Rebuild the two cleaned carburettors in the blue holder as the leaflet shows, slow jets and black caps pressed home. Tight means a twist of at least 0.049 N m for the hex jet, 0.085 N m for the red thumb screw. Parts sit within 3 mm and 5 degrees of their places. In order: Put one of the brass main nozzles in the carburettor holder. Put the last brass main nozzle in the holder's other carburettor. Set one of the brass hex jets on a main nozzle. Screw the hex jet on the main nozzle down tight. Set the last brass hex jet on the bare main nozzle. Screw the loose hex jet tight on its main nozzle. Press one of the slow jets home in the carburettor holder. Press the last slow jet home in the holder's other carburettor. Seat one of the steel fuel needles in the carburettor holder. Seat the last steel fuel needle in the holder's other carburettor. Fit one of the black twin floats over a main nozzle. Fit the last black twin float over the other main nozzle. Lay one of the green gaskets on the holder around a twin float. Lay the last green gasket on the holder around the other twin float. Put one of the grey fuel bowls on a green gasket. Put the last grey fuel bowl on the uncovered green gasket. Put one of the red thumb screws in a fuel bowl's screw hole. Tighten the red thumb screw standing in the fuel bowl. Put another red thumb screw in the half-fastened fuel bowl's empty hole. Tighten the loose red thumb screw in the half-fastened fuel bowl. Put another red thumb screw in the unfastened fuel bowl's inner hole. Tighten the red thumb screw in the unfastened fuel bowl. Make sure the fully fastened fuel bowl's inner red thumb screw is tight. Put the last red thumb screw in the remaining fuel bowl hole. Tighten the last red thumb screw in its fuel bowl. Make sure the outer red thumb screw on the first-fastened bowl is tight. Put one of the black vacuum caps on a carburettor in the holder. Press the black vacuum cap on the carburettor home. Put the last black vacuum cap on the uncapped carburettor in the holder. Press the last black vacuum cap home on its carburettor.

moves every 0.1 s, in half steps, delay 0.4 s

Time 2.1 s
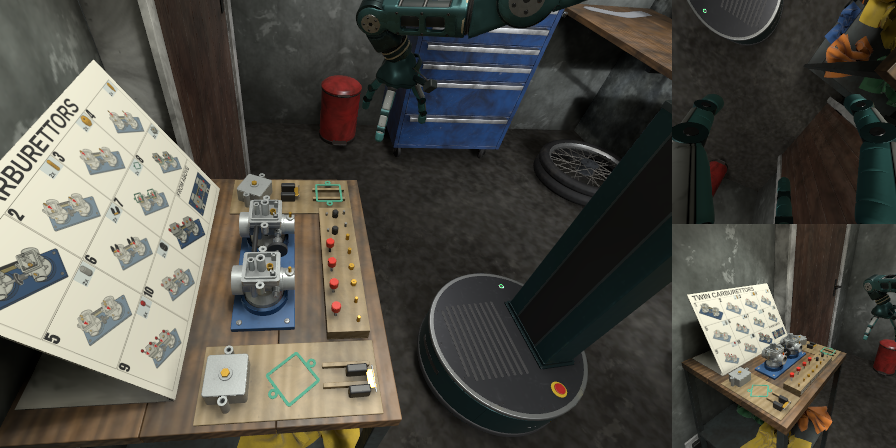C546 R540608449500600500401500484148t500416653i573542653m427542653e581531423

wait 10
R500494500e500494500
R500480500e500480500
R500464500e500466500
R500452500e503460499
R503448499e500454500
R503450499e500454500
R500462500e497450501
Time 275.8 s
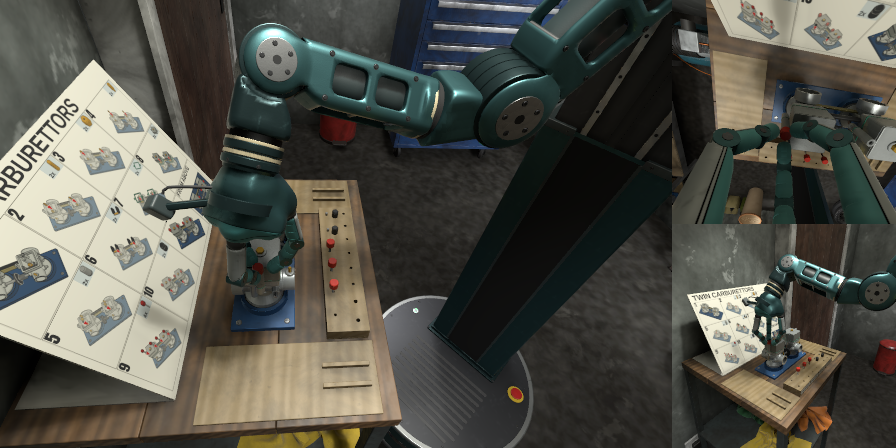C546 R482592322500600500507500600016t500485651i515509652m485509652e548541349

hold
hold
Rm498501500
Rt500502501i496498500m503498500
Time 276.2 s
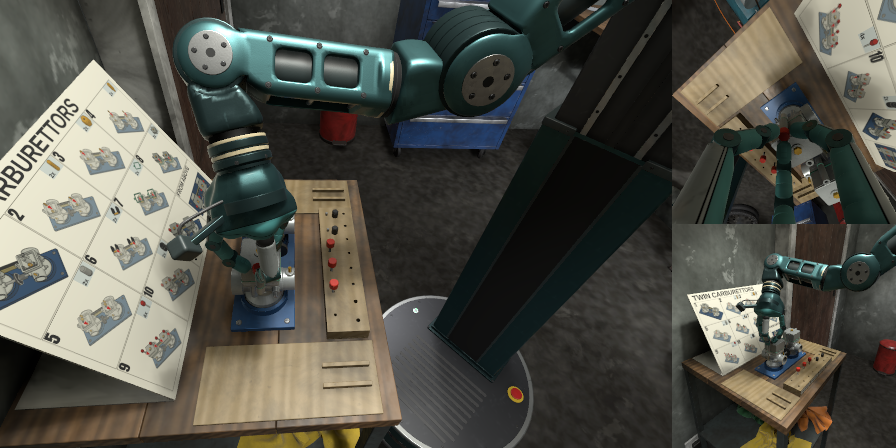C546 R481592322500600499446500584015t500485651i514508652m486508652e537532347

hold
Rt500502501i496498500
Rt500498500i501500499m504498500
Rt500504498i494497497m505497498
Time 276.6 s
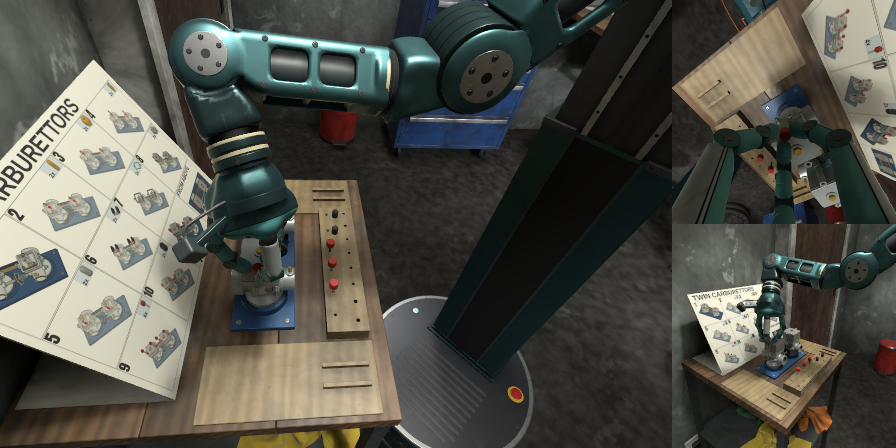C546 R482592322500600499446500584015t500486651i514508652m485508652e537532347

R500502500t500514493i482490489m516491490
Rt500522488i473484481m525485481
Rt500516491i477487485m521488485
R498500499502524501500
R498500499502568501500
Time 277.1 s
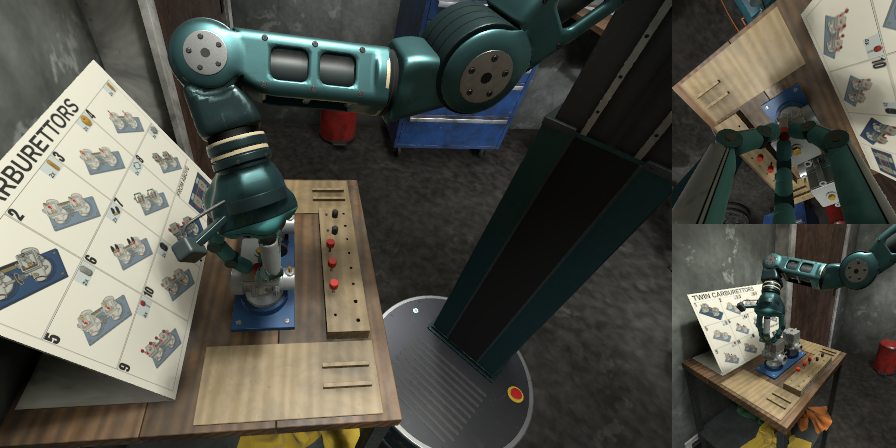C546 R481592322500600499446500584009t500487652i512507652m489506652e537532347

R499500502500604500500
R499500502498618499500t500518489i476487483m523487483
R500500500500620500500t500520487i473485480m525485480
R500500500500622500500t500523486i471484478m528484478
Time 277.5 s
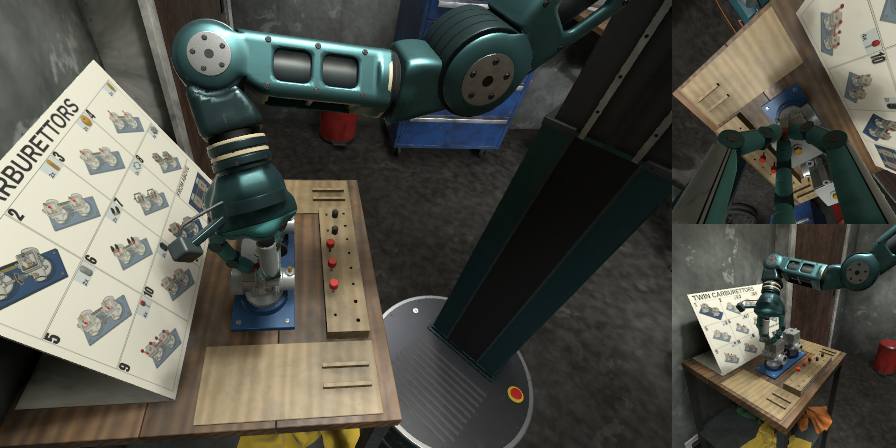C546 R481592322500600501464499593007t500488651i511506652m490506651e540535348

R502500501499622502500i471484477
R502500501499620502500m528484477
R500500500499594502500i472484478
R500500500500552500500
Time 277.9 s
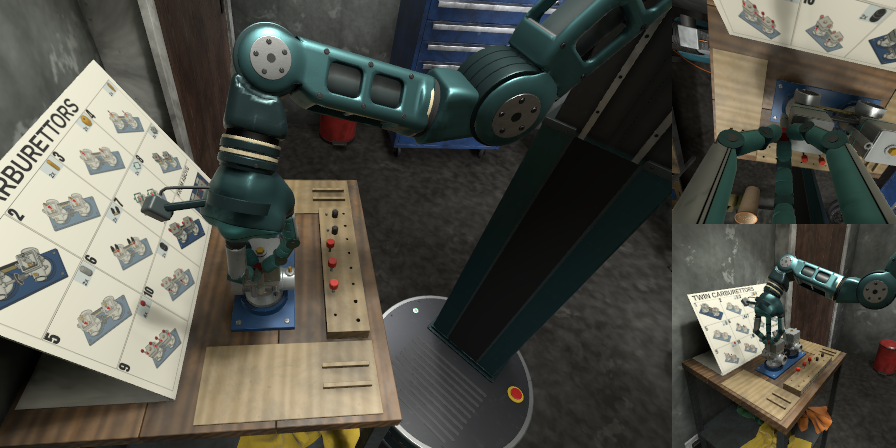C546 R481592322501600500544499590007t500488651i510506651m490506651e553544349

hold
hold
hold
hold
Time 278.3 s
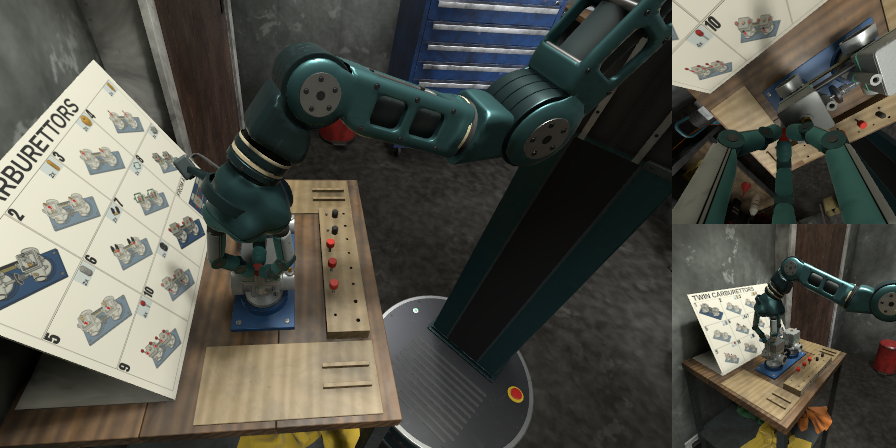C546 R481592322500600500589501546007t500488651i510506651m490506651e560548347

hold
hold
hold
hold
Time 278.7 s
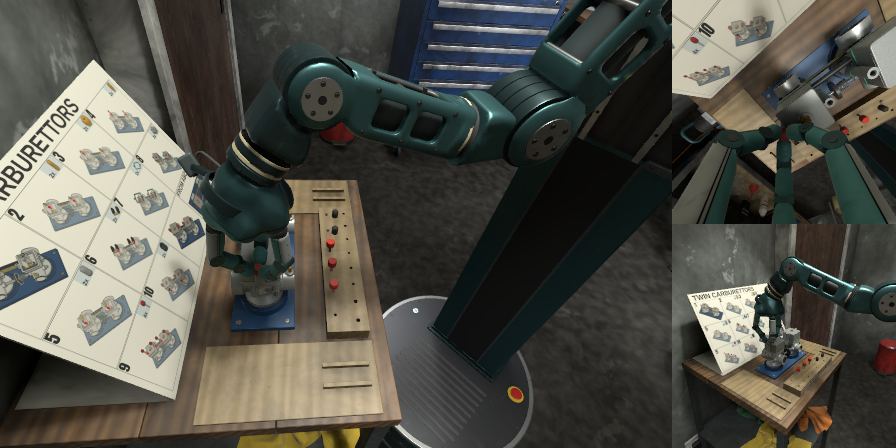C546 R481592322500600500589500545007t500488651i510506651m490506651e560547347

hold
hold
hold
hold
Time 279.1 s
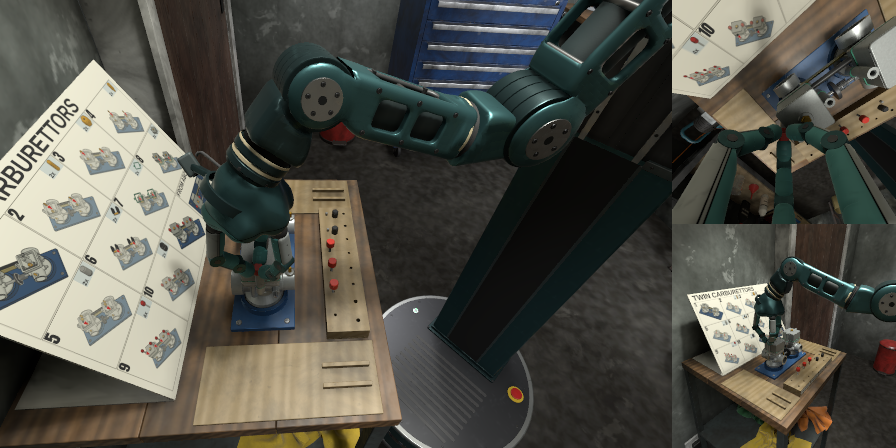C546 R481592322500600500589500545007t500488651i510506651m490506651e560547347

Ri471485478m527484478
Ri471485478m527484478
Ri471485478m527484478
Ri471485478m527483478
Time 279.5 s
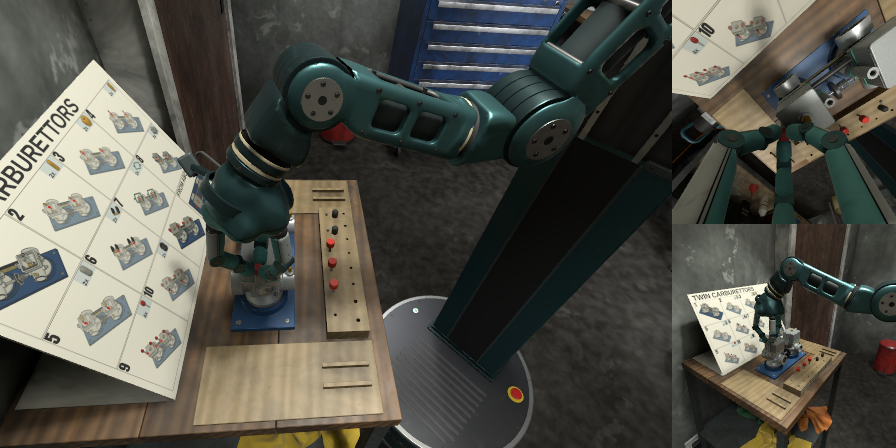C546 R481592322500600500589500545007t500488651i510506651m490506651e560547347

Ri471485478
Ri471485478
Rt499523486i471485478
Rt499523486i471485478m527483478
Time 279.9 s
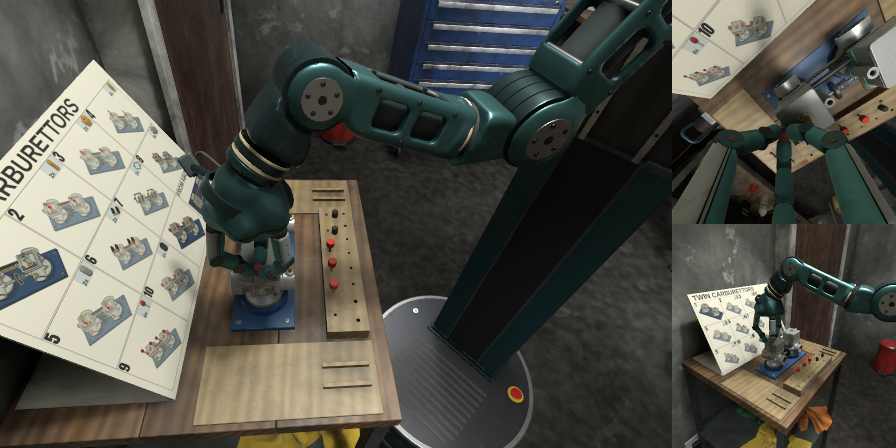C546 R481592322500600500589500545007t500488651i510506651m490506651e560547347

Rt499523486i471485478m527483478
Rt499523486i471485478m527483478
Rt499523486i471485478m527483478
Rt499523486i471486478m527483478
Rt499523486i471486478m527483478
Rt499523486i471486478m527483478
Rt499523486i471486478m527483478
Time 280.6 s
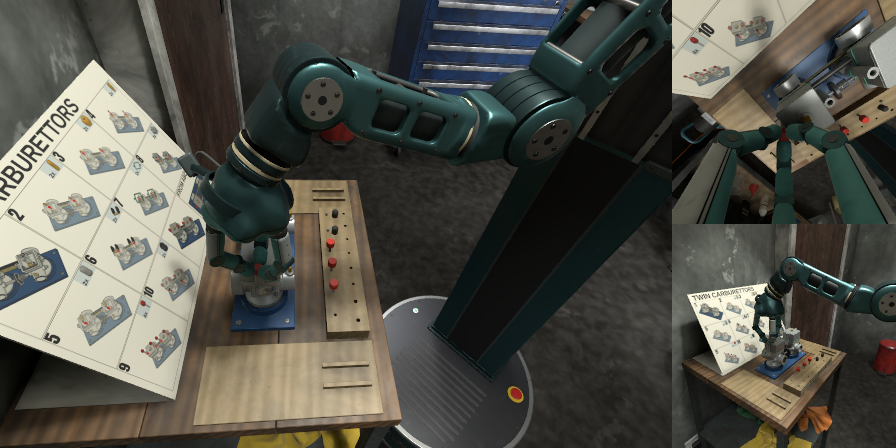C546 R481592322500600500589500545007t500488651i510506651m490506651e560547347

Rt499523486i471486478m527483478
Rt499523486i471486478m527483478
Rt499523486i471486478m527483478
Rt499523486i471486478
Rt499523486i471486478
Rt499523486i471486478m527483479
Rt499523486i471486478m527483479
Rt499523486i471486478m527483479
Rt499523486i471486478m527483479
Rt499523485i471486477m527483478
Rt499523485i471486477m527483478
Rt499523486i471486478m527483479
Rt499523486i471486478m527483478
Rt499523486i471486478m527483478
Rt499523485i471486478m527483478
Rt499523485i471487478m527483478
Rt499523486i471487478m527483478
Rt499523486i471487478m527483478
Rt499523486i471487478m527483478
Rt499523485i471487478m527483478
Rt499523485i471487478m527483478
Rt499523486i471487478m527483478
Rt499522486i472487479m526483479
Rt499511495i485494492m514491492
Rt500499500i499500500m501500500
Ri501500500m499500500
R500500500t500499499i501501499m499501499
Rt500499499i501501499m499501499
Rt500498500i502501500m498501500
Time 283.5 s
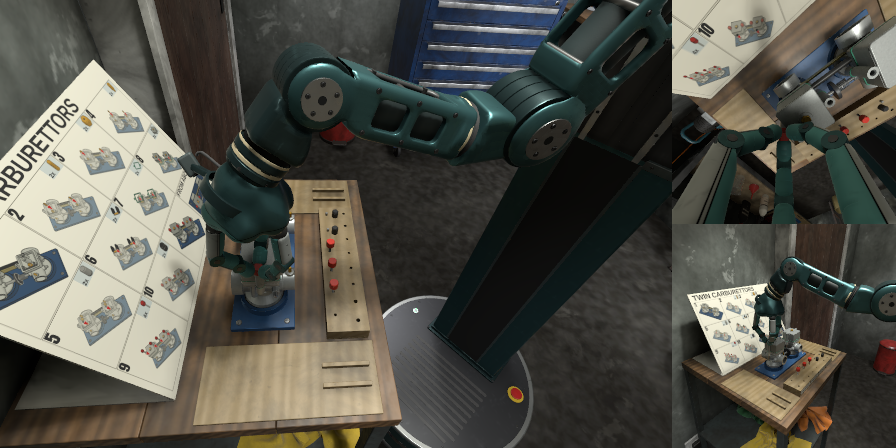C546 R481592322500600500589500545008t500488652i511506652m489506652e560547347

Rt500495500i505503500m495503500
Rt500496501i504502501
Rt500497501i503502501m497502501
hold
R500490500i502501501
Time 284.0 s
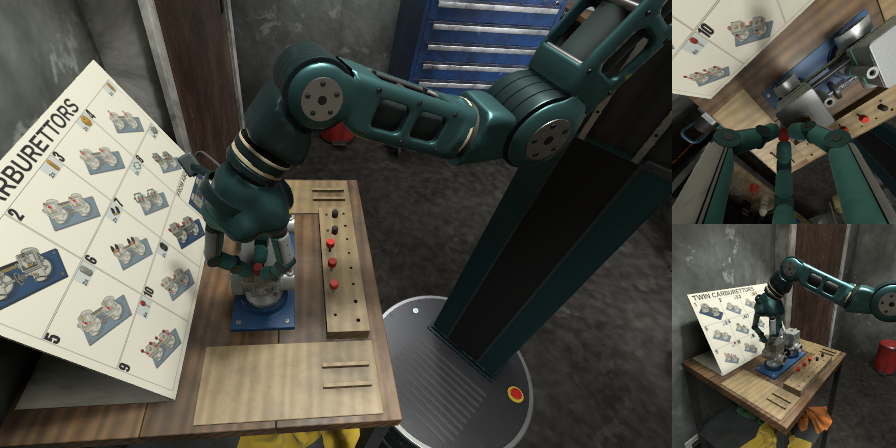C546 R481592322500600500589500545014t500484651i513508651m486508652e560547347

R500476500t500499500
R507472503500496500500
R523480507500490500500
R540496514500484500500
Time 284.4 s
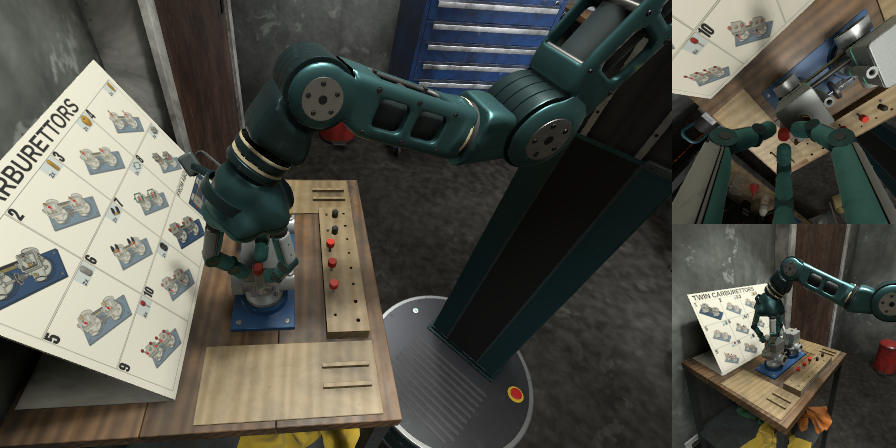C546 R481592322500600500589500545022t500480652i516509652m482510653e559547347

R553506517500478500500
R568524523500472500500
R579542527500468500500
R578556527501468498500
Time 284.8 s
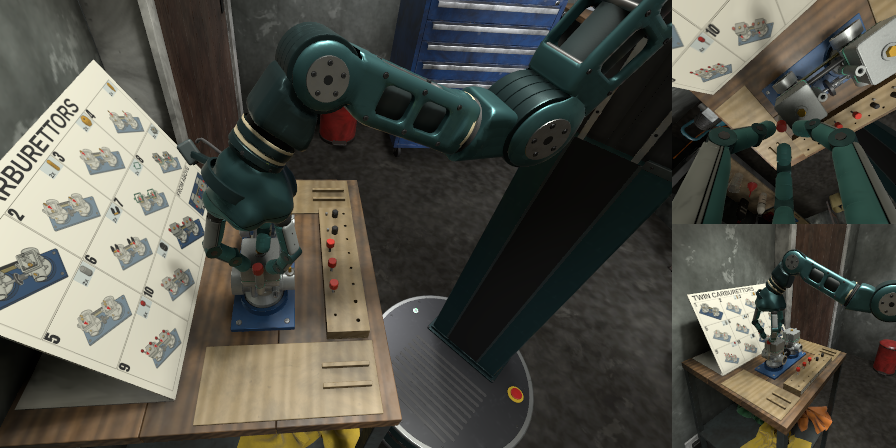C546 R484588323500600500587500549024t500480652i518510653m483510653e562549348

R564558523501474498500
R547554517500480500500
R534546511500486500500
R519534506500492500500
